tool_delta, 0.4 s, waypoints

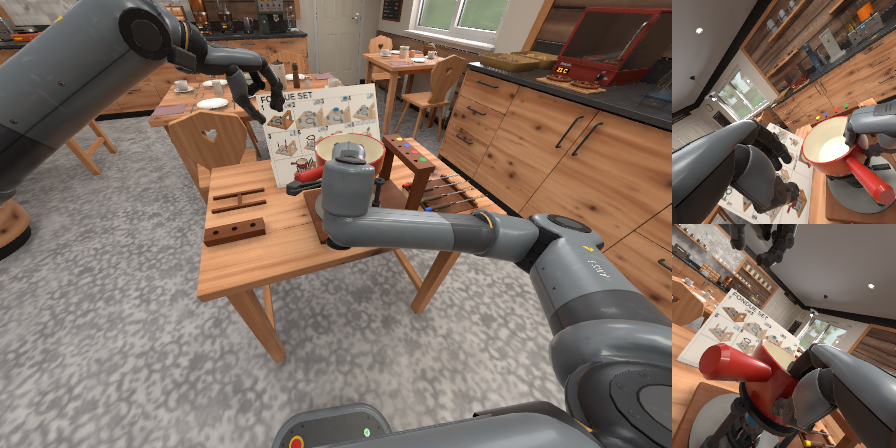R 15 301 457, 3 85 52, 9 -52 85, 3, tips 17 34 123, 24 54 123, 6 52 123, -13 53 121. L -139 163 485, 23 94 24, -63 34 -70, 26, tips 17 -25 123, 25 -68 125, 6 -68 124, -13 -40 67. Base. Camera 1287, 0 71 70, 100 0 0

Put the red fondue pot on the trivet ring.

R500497503497500500497t505537481i499485494m500492495r501494497 L501501499500500500499t500500500i500500500m500500500r500500500
